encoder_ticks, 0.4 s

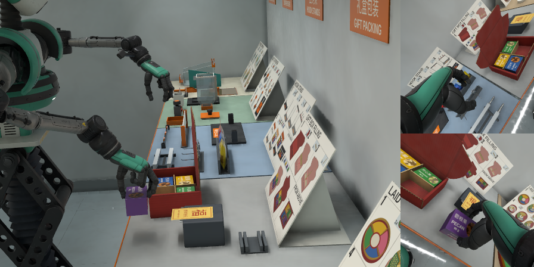R joints 2 84 -38 136 20 -53 73, 341 -267 141, 0 0 -100, 100 0 0, 53, tips 15 9 124, 24 77 125, 6 77 125, -10 42 56, -22 41 51. L joints 31 87 -33 123 83 -52 6, 417 281 293, -1 -1 -100, -87 50 0, 45, tips 15 -17 125, 24 -77 126, 7 -77 126, -10 -41 66, -21 -39 59. Torso joints 405. Base. Camera 426 -1728 697, 6 96 -26, 99 -8 -6
2073,3006,1610,3592,2278,1449,2873,53,15,9,124,24,77,125,6,77,125,-10,42,56,-22,41,51,2396,3037,1673,3453,2990,1453,2120,45,15,-17,125,24,-77,126,7,-77,126,-10,-41,66,-21,-39,59,405,0,0,2048

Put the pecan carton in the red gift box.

2240,2719,1558,3598,2280,1156,2757,38,16,21,124,23,70,125,6,71,124,-10,43,56,-21,41,51,2396,3037,1673,3452,2992,1453,2119,44,15,-17,125,24,-77,126,7,-77,126,-10,-40,65,-21,-39,59,405,0,0,2048
